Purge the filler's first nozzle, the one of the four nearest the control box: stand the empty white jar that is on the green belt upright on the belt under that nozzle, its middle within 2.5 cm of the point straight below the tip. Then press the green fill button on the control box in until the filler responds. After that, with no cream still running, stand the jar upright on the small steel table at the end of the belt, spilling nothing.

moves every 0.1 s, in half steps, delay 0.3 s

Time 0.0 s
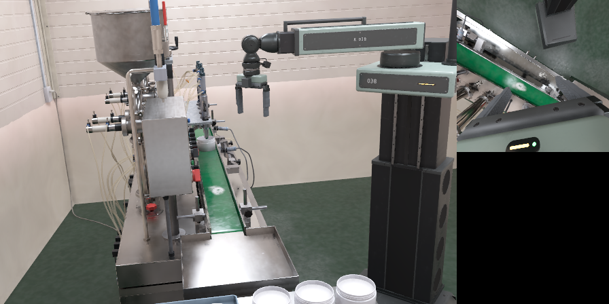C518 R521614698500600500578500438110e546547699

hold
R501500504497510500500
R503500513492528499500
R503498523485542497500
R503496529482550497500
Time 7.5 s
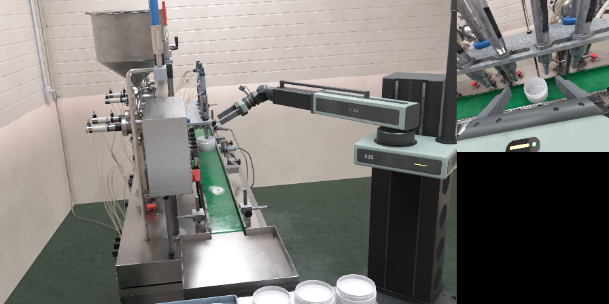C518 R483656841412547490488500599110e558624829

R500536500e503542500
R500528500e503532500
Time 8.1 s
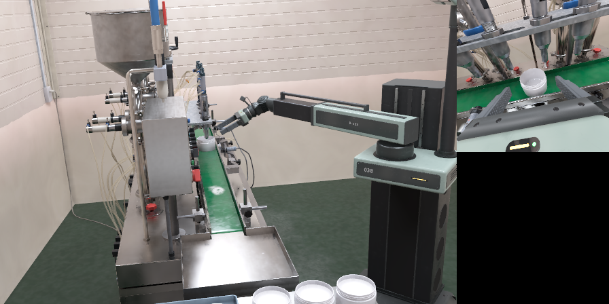C518 R483667841411545490488500599110e559637829

R499500498
R490506498500500497500
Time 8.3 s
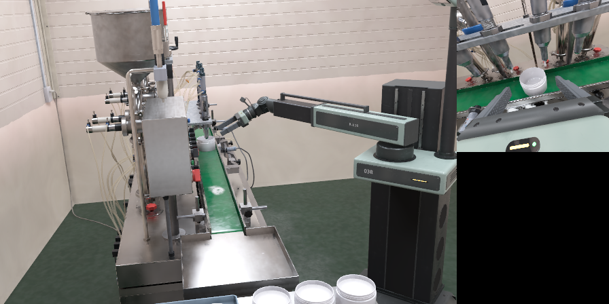C518 R483667841411545490488500599110e559637829

R476514496501500492500
R462524495501500489500
R452530492502500486500
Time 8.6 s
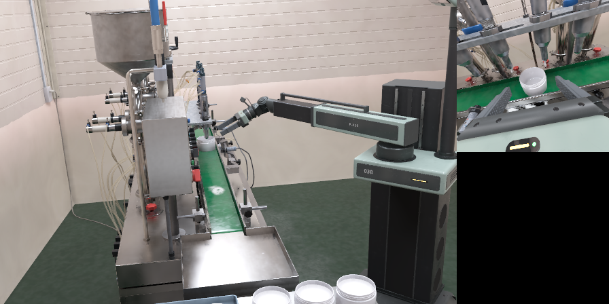C518 R483668841412546490488500599110e558637829

R452532492502500483500
R457532494502500483500
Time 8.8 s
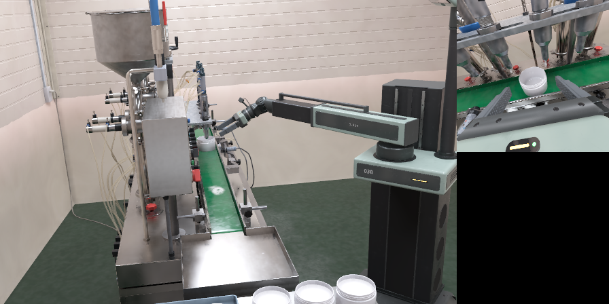C518 R480670840413549490488500599110e553637828

R465532495502500483500
R469530494502500483500
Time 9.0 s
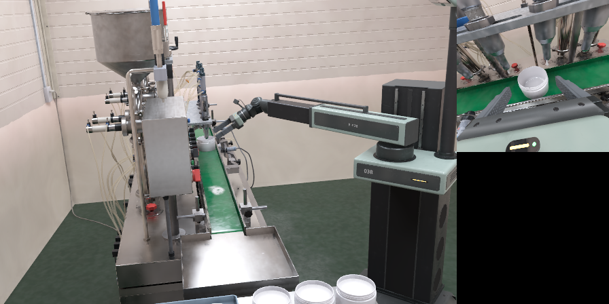C518 R474673840416554490488500599110e546637828

R472530497502502483500
R472530497502500483500
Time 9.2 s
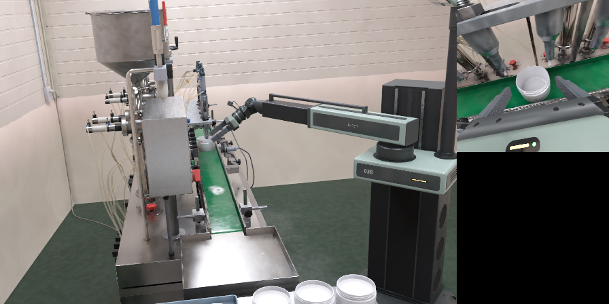C518 R470676839420559490488500599110e540637828

R479524496502500486500
R486516498502500490500
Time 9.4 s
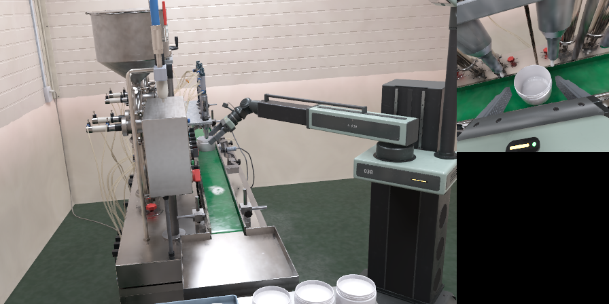C518 R467680839423564491488500599110e535637827

R493508498501500494500
R497504500500500497500
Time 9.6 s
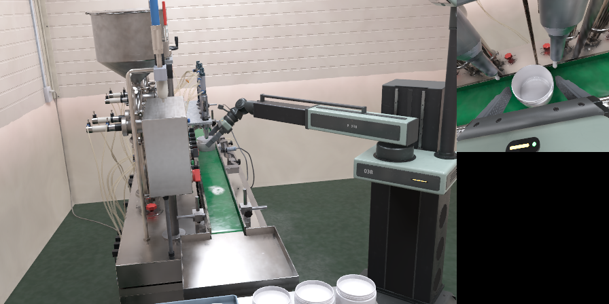C518 R464683838427568491488500599110e530637827

R500500500
R500498500500500500477
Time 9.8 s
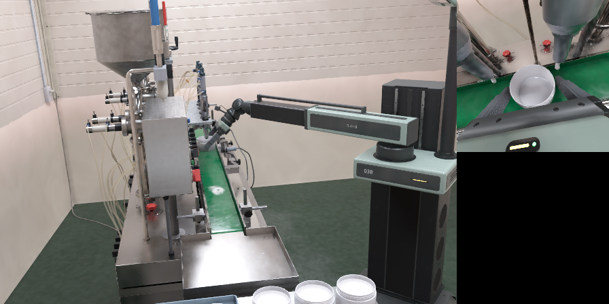C518 R463684838430570492488500599110e528637827

hold
hold
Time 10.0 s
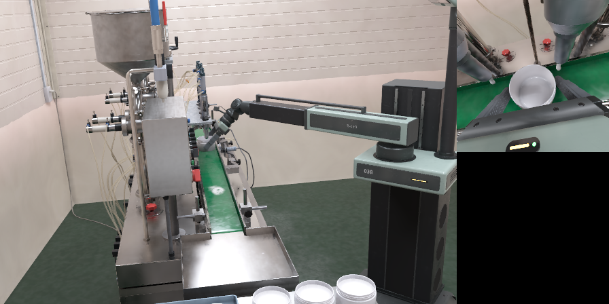C518 R462685838430571492489500599110e528637827

hold
hold
